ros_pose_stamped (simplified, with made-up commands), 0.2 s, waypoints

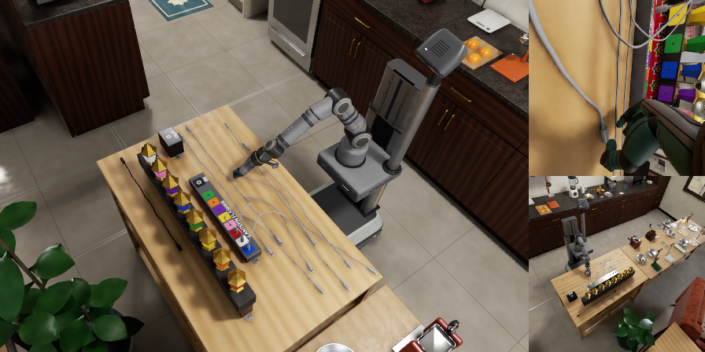R 581 -171 23, 8 -67 -74, 96 24 -11, 14, tips 14 21 90, 14 58 91, 5 37 63. Base. Camera 1178 745 1444, -38 -47 -80, -82 57 5
pose: {position: {x: 0.5815, y: -0.1712, z: 0.0235}, orientation: {x: 0.557, y: 0.748, z: -0.259, w: 0.249}}
gripper: {position: 0.0135}
thumb: {thumb_x: 0.0139, thumb_y: 0.0212, thumb_z: 0.0903}
index: {index_x: 0.0143, index_y: 0.0576, index_z: 0.0914}
middle: {middle_x: 0.0054, middle_y: 0.0369, middle_z: 0.0628}
base: {forward: 0.0000, left: 0.0000, turn_left: 0.000}

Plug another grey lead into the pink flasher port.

pose: {position: {x: 0.5828, y: -0.1752, z: 0.0052}, orientation: {x: 0.557, y: 0.750, z: -0.258, w: 0.248}}
gripper: {position: 0.0128}
thumb: {thumb_x: 0.0138, thumb_y: 0.0212, thumb_z: 0.0902}
index: {index_x: 0.0143, index_y: 0.0567, index_z: 0.0914}
middle: {middle_x: 0.0054, middle_y: 0.0370, middle_z: 0.0629}
base: {forward: 0.0000, left: 0.0001, turn_left: 0.000}
